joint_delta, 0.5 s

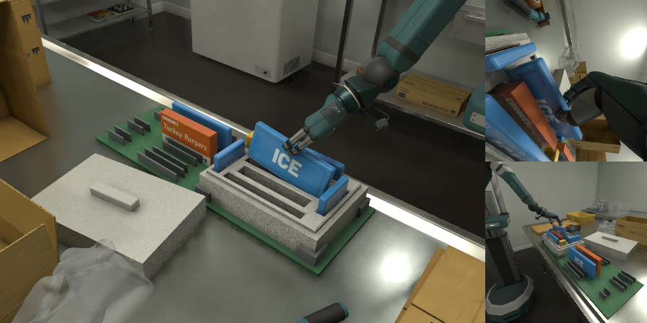R joints -66 36 110 -22 -43, 331 572 173, 54 21 -81, -15 98 15, 12, tips 16 33 124, 21 60 125, 5 61 126. Torso joints 732. Base. Camera -184 1217 745, 58 -55 -60, -67 -74 2

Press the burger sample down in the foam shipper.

R502567393641513488t502522491i500486495m500493496 B500500500
